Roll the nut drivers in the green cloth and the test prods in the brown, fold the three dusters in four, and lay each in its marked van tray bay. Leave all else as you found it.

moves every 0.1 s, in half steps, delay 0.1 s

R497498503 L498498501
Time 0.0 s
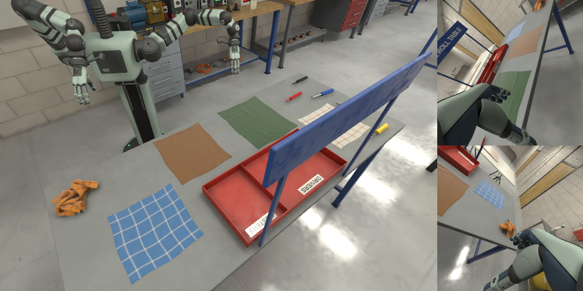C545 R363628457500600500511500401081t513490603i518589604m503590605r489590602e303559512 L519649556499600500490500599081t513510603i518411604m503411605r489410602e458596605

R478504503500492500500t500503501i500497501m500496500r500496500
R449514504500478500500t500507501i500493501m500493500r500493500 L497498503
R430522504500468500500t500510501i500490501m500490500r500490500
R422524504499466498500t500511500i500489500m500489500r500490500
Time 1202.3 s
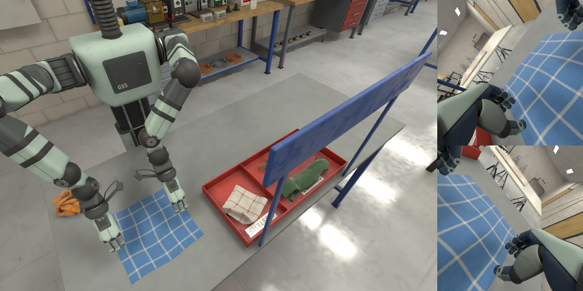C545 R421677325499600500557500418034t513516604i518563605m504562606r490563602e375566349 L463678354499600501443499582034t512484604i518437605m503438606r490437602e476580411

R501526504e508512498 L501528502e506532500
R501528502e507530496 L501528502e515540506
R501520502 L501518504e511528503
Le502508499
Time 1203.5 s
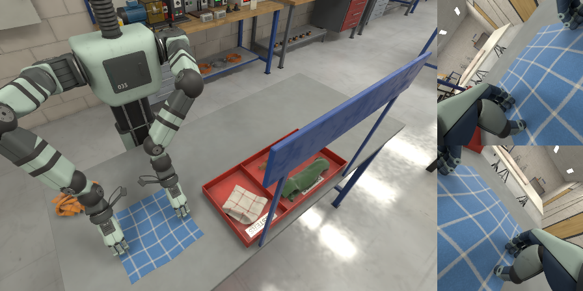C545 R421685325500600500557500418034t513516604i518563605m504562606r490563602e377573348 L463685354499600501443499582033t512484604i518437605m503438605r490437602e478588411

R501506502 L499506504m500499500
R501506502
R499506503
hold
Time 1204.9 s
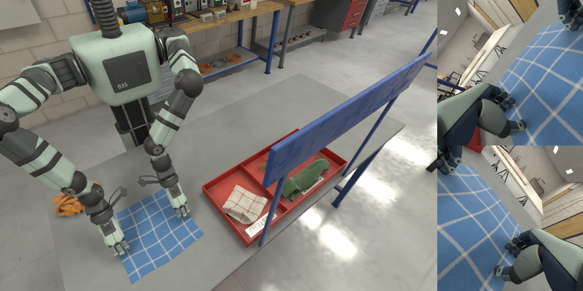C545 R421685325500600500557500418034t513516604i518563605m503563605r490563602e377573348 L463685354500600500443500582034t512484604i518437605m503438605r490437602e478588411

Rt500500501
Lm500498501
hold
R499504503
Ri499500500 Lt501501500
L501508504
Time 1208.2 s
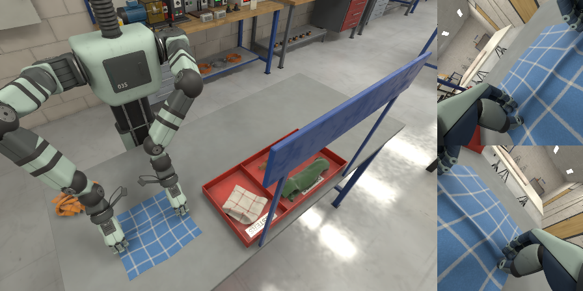C545 R421685325500600500557500418009t513527605i518549606m503549606r490550602e377573348 L463685354500600499443501582012t512474605i518450605m504449605r490447602e477588411

Rt500506500i500493500m500494500r500495500 Lt500493500i500506500m500505500r500504500
R497506503t500506500i500493499m500494500r500495500 Lt500495500i500506500m500505500r500504500
Rt500508500i500493498m500494500r500494500 Lt500496500i500506500m500505500r500504500
Rt500503499m500493499r500494500 Lt500494500i500507499m500505500r500504500
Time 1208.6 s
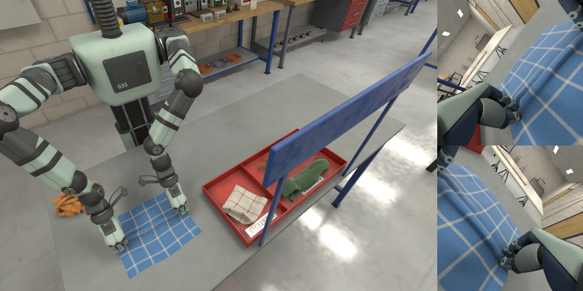C545 R422685325500600500557500418002t513530606i518544606m503544606r490545602e377573348 L463685354500600499443501582002t513469605i518455606m504453606r490451602e477588411

Rt501510497i499493498m500497499r500494500 Li500507498m500506500r500504500
Rt502522491i498487494m501494496 L499508504t500498499m500506499r500504500
R496506501t503532486i497482492m501492495 Lt500497499i499504499r500505500
Rt504534483i496481490m501490494 L500508506t501483494i498509496m500504497r500506500
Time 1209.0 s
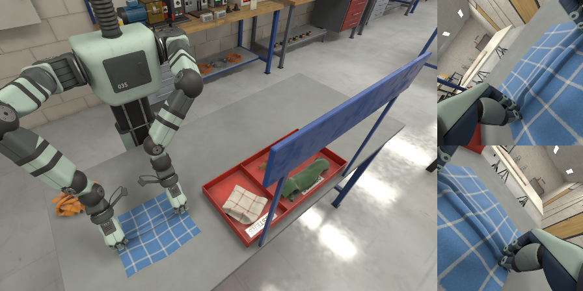C545 R422685325500600500557500418000t512531606i521541605m503542606r490538603e377573348 L463685354500600498443501582000t513470606i519457606m503458606r490456602e477588411

Ri494484492m501490495 Lt502472489i498514494m501506496
R496504501i496483491 Lt504465484i498518491m501508495
L502506506
R496506501 Li499519491
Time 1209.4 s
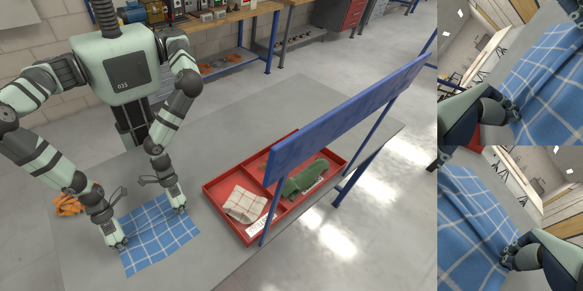C545 R422685325500600500557500418000t512533605i519540605m504542606r490538603e377573348 L463685354500600499443501582000t512467606i517456606m505457606r490461602e477588411

hold
hold
R496506501
L501508504
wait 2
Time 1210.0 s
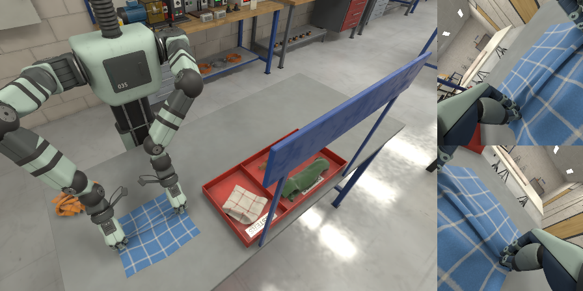C545 R422685325500600500557500418000t512533605i519541605m504542605r490538603e377573348 L463685354500600498443501582000t513467606i518457606m505457606r490461602e477588411

L501506504
R496508501
hold
R494506502 L501508504
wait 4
R496496501 L501498504
R496488501 L501490504502500499500
R498480501 L501482502
R499476503 L499478503
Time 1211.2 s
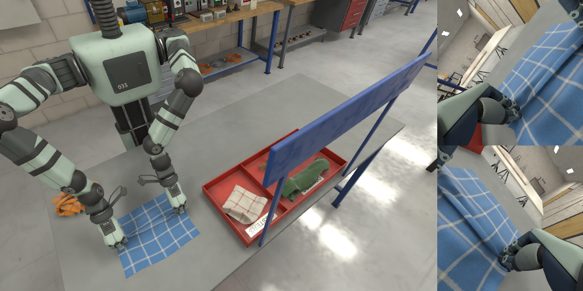C545 R421684325499600500557500418000t512533605i519541605m504542606r490538603e377572348 L463684354500600499443501582000t513467606i518457606m505457606r490462602e478587411

R499474504 L499476504502502499500
R501474504 L501476504
R501474502 L503474501
R502472499 L503472501
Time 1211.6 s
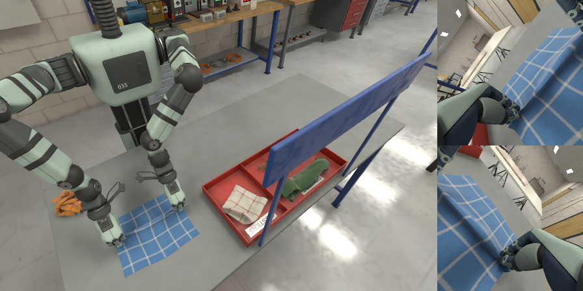C545 R422679325499600500557500418000t512534605i519541605m504542606r490538603e376568349 L463679354500600500443500582000t513467606i518457606m505457606r490462602e478583411

R500470500499500498500 L503470501
R500470500 L501470502497500499500
R501470502 L501470502
R501470502498500501500 L501472502
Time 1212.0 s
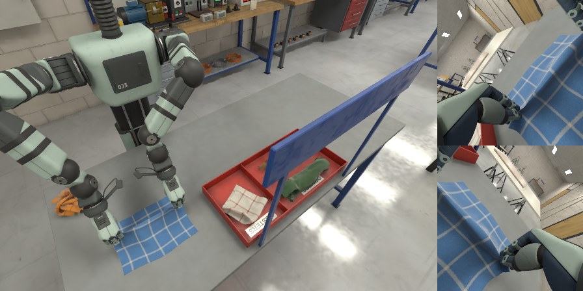C545 R422673325500600500557500418000t512534605i519541605m504542606r490538603e373563350 L463673353501600499443501582000t513467606i518457606m505457606r490462602e479579411

R503470501 L503472501
R503470501 L503472501
R503470497497500499500 L504470499497500499500
R504470494 L505470496
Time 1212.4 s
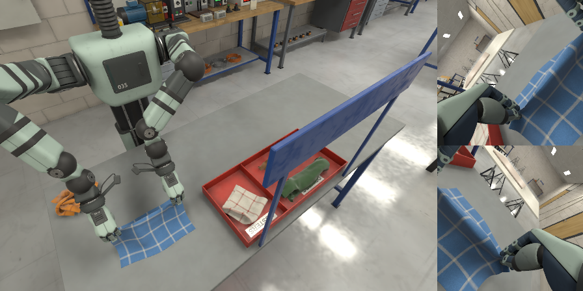C545 R422666324500600499557499418000t512534605i519541605m504542606r490538603e372558351 L463667353501600499443501582000t513467606i518457606m505457606r490462602e479574412

R504470494497500499500 L506470494
R507470496 L506470494497500499500
R507470496497500499500 L507470496
R507470496 L505470496497500499500
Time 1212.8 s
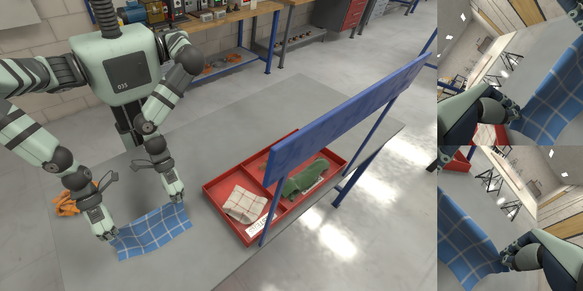C545 R423660323501600497557497418000t512534605i519541605m504542606r490538603e371554353 L465660351502600497443504582000t513467606i518457606m505457606r490462602e480570413

R504470494497500499500 L505470496
R504470494 L506472494499500498500
R507478489497500499500 L510480491497500499500
R512484484 L512486486497500497500
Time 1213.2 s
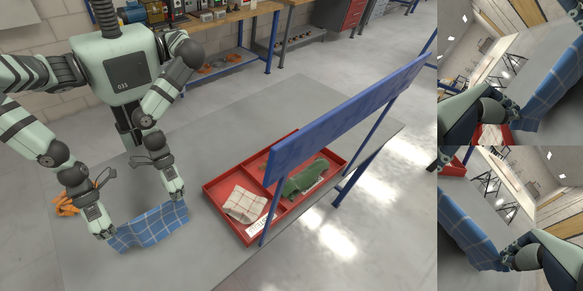C545 R424654321502600496557495418000t512534605i519541605m504542606r490538603e370550355 L466654349503600496443505582000t513467606i518457606m505457606r490462602e480566414

R515490482497500499500 L513490483497500497500
R515490482497500497500e501508496 L515490482
R513490483 L513490483497500499500
R510490486497500499500 L512490484
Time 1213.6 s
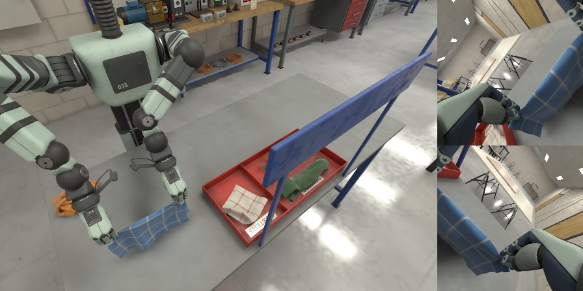C545 R428652316504600494557492418000t512534605i519541605m504542606r490538603e370550355 L469652344505600494443508582000t513467606i518457606m505457606r490462602e480566414

R506492492 L506492494497500499500
L503496501
hold
R501498504
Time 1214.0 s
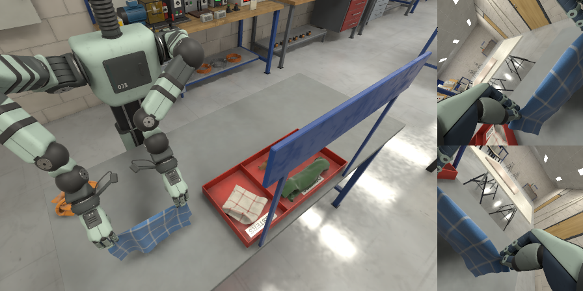C545 R429651314505600493557492418000t512534605i519541605m504542606r490538603e371550355 L470651342505600493443509582000t513467606i518457606m505457606r490462602e479566414

hold
hold
hold
hold
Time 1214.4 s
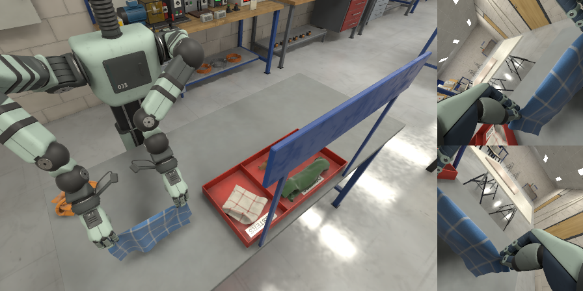C545 R429651314505600493557492418000t512534605i519541605m504542606r490538603e371550355 L470651342505600493443509582000t513467606i518457606m505457606r490462602e479566414

hold
hold
hold
hold
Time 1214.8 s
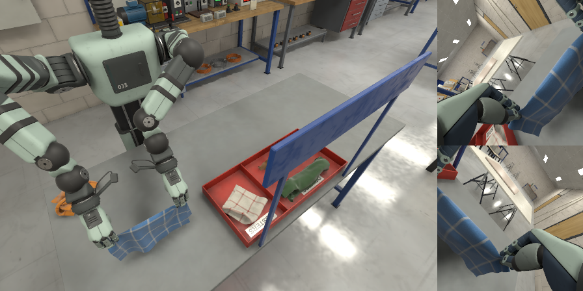C545 R429651314505600493557492418000t512534605i519541605m504542606r490538603e371550355 L470651343505600493443509582000t513467606i518457606m505457606r490462602e479566414

hold
hold
hold
hold
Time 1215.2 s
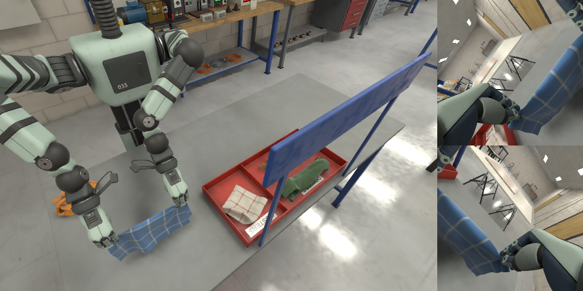C545 R429651314505600493557492418000t512534605i519541605m504542606r490538603e371550355 L470651343505600493443509582000t513467606i518457606m505457606r490462602e479566414

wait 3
R501506504 L501506504e506514498
R501512504 L499512504
R501514504 L499516504
R499514504497500499500 L499516504
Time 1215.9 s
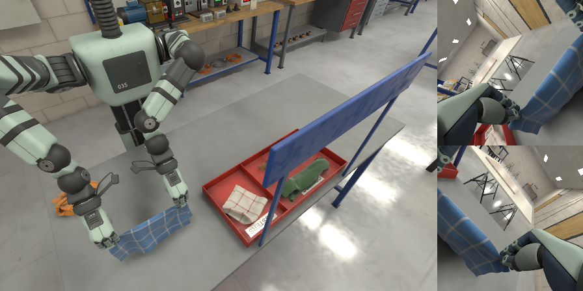C545 R429653314504600493557492418000t512534605i519541605m504542606r490538603e372551354 L470654343505600493443509582000t513467606i518457606m505457606r490462602e480568413

R497514509 L497514509498500501500
R494512515 L494510515
R492510515497500499500 L493510517497500499500
R492512515 L493512517
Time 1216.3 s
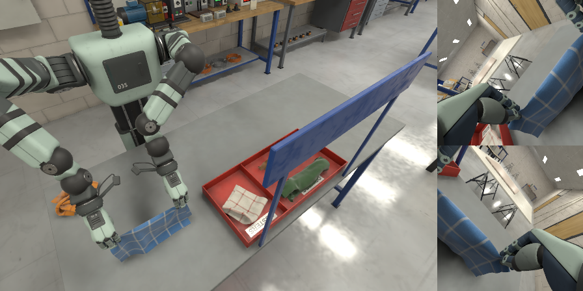C545 R428657316505600492557490418000t512534605i519541605m504542606r490538603e372553353 L469657345506600492443510582000t513467606i518457606m505457606r490462602e480569413

R491512518497500499500 L491512518497500499500
R491510518497500497500 L491512518497500499500
R489510518 L491510518497500499500
R490510520497500499500 L490510520497500499500
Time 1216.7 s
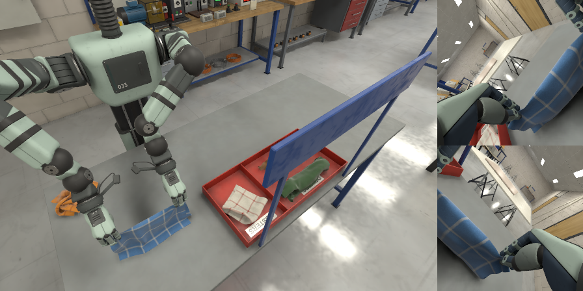C545 R426659319507599490556488418000t512534605i519541605m504542606r490538603e371555353 L467659347506599491444511582000t513467606i518457606m505457606r490462602e480570413

R490510520 L490510520497500499500
R490510520497500499500 L490510520497500499500
R490512520 L490512520497500499500
R489514518497500499500 L490514520497500499500
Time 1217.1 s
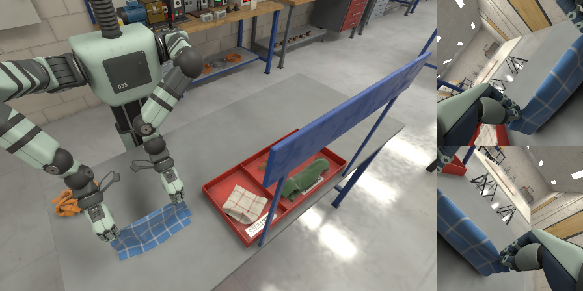C545 R424662323508599488556486419000t512534605i519541605m504542606r490538603e369557352 L465662351508599489444514582000t513467606i518457606m505457606r490462602e479572412

R489514518 L490516520497500499500
R488516521497500499500 L488516521497500499500
R490516520 L490516520
R490516520497500499500 L490516520499500498500
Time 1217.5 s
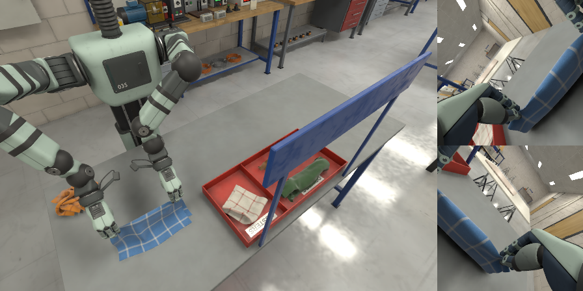C545 R421665326509599487556484419000t512534605i519541605m504542606r490538603e368559351 L462666354508599487444515581000t513467606i518457606m505457606r490462602e477574411

R490514520497498499500 L490514520497500499500e496522495
R490516520497498499500 L490516520497500499500e501526497
R489516518497500499500 L492516520497500499500e501526497
R491516518497500497500 L489516518497500499500e500526500
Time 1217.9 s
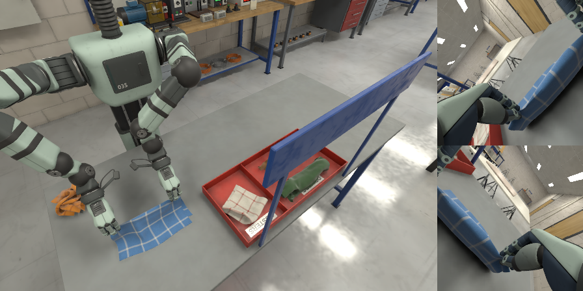C545 R419669330510598485556482419000t512534605i519541605m504542606r490538603e368563350 L460669358510599486444517581000t513467606i518457606m505457606r490462602e477578411

R491516518497500497500 L489516518497500497500e495528497
R490516516 L489516518497500497500
R491516518497500499500 L491516518
R491516518497500497500e496532495 L492516520497500499500
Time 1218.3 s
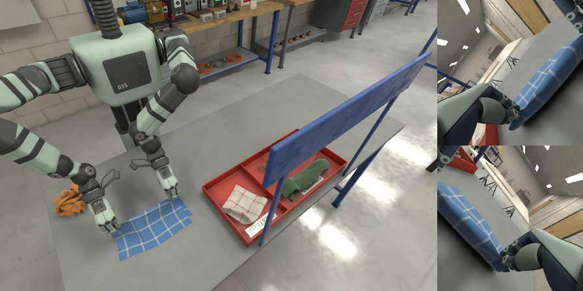C545 R417673333512598483556480420000t512534605i519541605m504542606r490538603e367568348 L458674362511598484445520581000t513467606i518457606m505457606r490462602e475584410

R491516518495500497500 L492516520497500497500
R489518518 L491518518497500497500
R491518518497500499500 L491518518497498499500
R491516518497500497500 L491516518496500499500
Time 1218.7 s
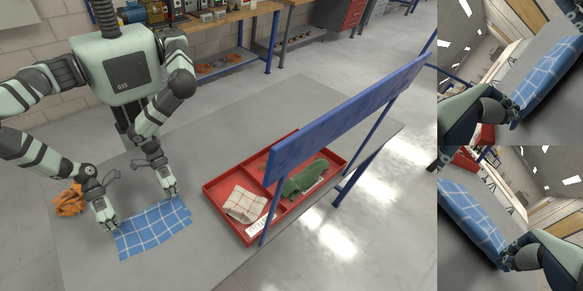C545 R415678336513597481555477420000t512533605i519541605m504542606r490538603e368574347 L456678365513598482445522580000t513467606i518457606m505457606r490462602e472588409

R490516516 L493516517
R492516515497498499500 L493516517497500499500t504467483
R490518516497498499500 L493516517497498497500
R490516516497500497500 L490516516
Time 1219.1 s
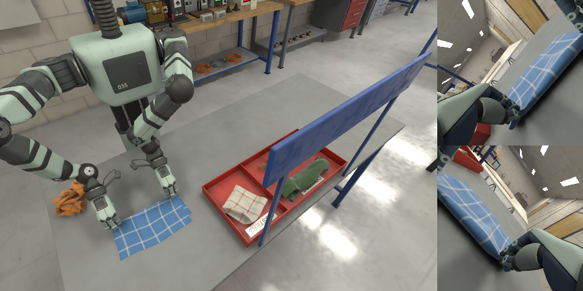C545 R413681339514597480556475421000t512534605i519541605m504542606r490538603e370579347 L454681367514597480445524580000t513467606i518457606m505457606r490462602e470591409

R493510511 L495510510
R498502507
hold
hold
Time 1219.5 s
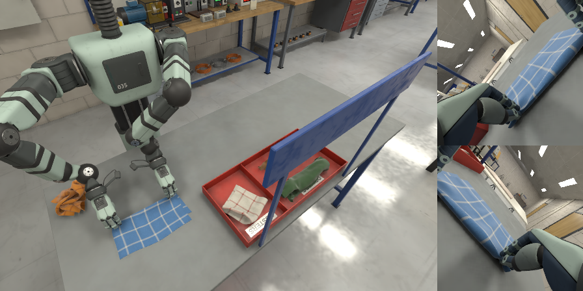C545 R412683340515596479555474421000t512534605i519541605m504542606r490538603e372584346 L453683369515597479445525579000t513467606i518457606m505457606r490462602e468594409

R503490497501500502500 L503488497
R508480491 L508480491501500502500
R511474488503500503500 L511476488503502501500
R510476491 L511476488503502501500
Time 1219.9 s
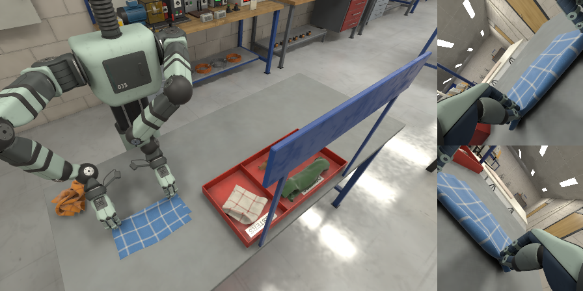C545 R414680338514597480556476421000t512534605i519541605m504542606r490538603e370578347 L454680367514597480445524580000t513467606i518457606m505457606r490462602e470591409

R509476489503502503500e478468505 L509476489503500503500
R508476491 L509476489
R509476489503500503500 L509476489503500501500
R509476489503500503500 L509476489
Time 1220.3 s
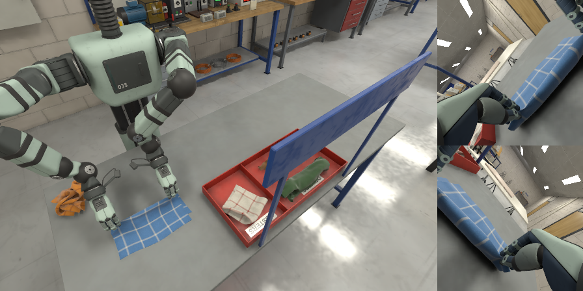C545 R415675336512598482555478420000t512534605i519541605m504542606r490538603e366573347 L456676364513598482445522580000t513467606i518457606m505457606r490462602e472587409

R507472489503500503500 L510474491503500503500
R508470491503500503500 L510470491504500505500
R508470491503500503500 L508468491503500503500
R508470491506500504500 L508470493505500503500
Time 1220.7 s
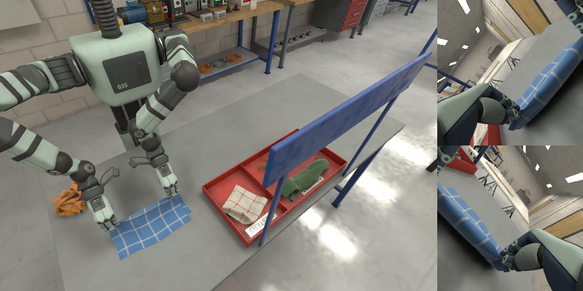C545 R417669333510598485556482419000t512534605i519541605m504542606r490538603e365564349 L458669361510598485444518581000t513467606i518457606m505457606r490462602e476580411

R508470491 L508470491505500503500
R510468491503500503500 L508470491505500503500
R508468491506500504500 L508470491505500503500
R508468491506502504500 L508470493504500505500
